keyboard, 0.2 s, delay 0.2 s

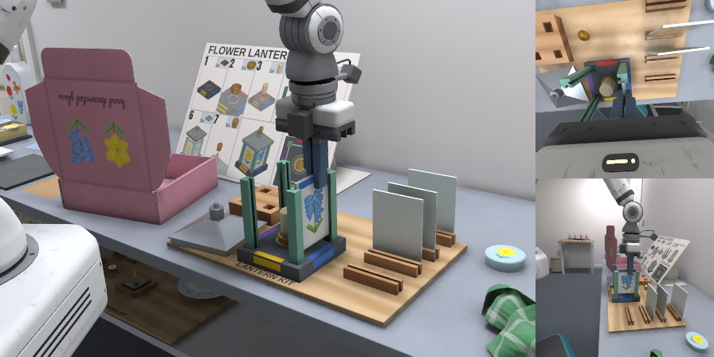R 53 339 882, 0 100 1, 77 0 -64, 3. Base. Camera 488, -2 35 94, 100 6 0

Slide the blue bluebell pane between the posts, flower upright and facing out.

> f4 x2
